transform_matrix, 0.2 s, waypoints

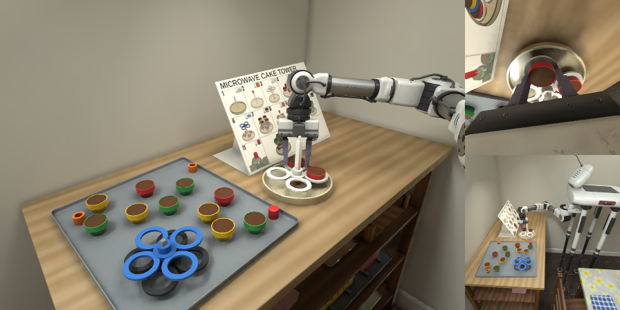R 669 -26 56, -14 15 -98, -74 -67 0, 51. Base. Camera 179 615 482, 69 -56 -46, -65 -76 -4
matrix: 0.656 -0.742 -0.138 0.669 -0.727 -0.670 0.151 -0.026 -0.204 0.001 -0.979 0.056; gripper: 0.051
base: 0.000 0.000 0.000

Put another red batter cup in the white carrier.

matrix: 0.661 -0.738 -0.136 0.669 -0.722 -0.674 0.154 -0.025 -0.205 -0.004 -0.979 0.054; gripper: 0.066
